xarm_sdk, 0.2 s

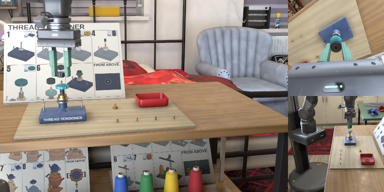R 527 22 145, -1 0 -100, -21 98 0, 28. Camera -282 -607 328, 88 40 -24, 42 -91 0
arm.set_servo_cartesian([526.7, 21.9, 145.3, -180.0, -0.4, -167.6])
arm.set_gripper_position(220)

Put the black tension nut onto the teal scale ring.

arm.set_servo_cartesian([527.3, 22.2, 143.8, -180.1, -0.4, -166.8])
arm.set_gripper_position(5)
